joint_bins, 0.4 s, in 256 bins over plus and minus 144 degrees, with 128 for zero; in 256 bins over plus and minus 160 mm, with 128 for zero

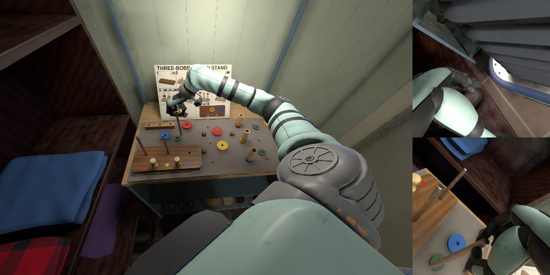R joints 49 57 -35 94 105 -78 2, 529 -222 1010, 1 -1 -100, 57 82 0, 1, tips 15 27 90, 16 45 92, 5 38 54. L joints -16 15 -32 43 -36 3 38, 40 247 467, -25 13 -96, -85 44 28, 81, tips 13 10 103, 18 -89 104, 3 -90 105. Torso joints 310. Base. Head -36 48. Camera 87 -47 1434, 50 -39 -77, -58 -81 4

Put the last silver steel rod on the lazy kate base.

122 133 130 138 137 126 120 2 128 128 128 128 128 128 128 128 128 128 128 128 128 128 128 128 255 128 128 128 128 128 128 128 128 128 128 128 128 128 128 128
